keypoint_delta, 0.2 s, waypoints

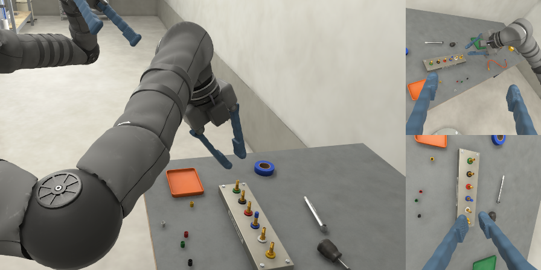R 78 387 636, 41 89 18, 78 -45 43, 20. L -185 195 831, 63 53 -57, -43 -37 -82, 124. Camera 1469, 2 47 88, 100 -5 0

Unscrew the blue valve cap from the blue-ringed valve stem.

R545537516477505508489513477 L500500500500500500500500500
